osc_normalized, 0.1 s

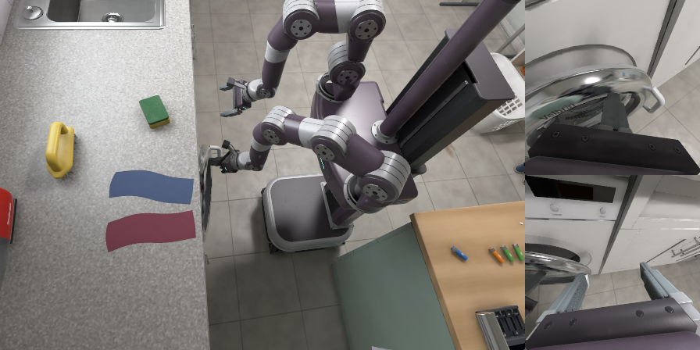R 423 -294 780, 64 -30 -71, -6 -94 35, 94. L 487 -120 619, 71 -35 -61, -61 -74 -28, 0. Camera 480 444 1717, -16 -40 -90, -98 14 11

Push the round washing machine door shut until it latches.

[0.000, 0.000, 0.000, 0.000, 0.000, 0.000, -1.00, 0.053, -0.013, -0.003, -0.020, -0.018, 0.018, 1.00]
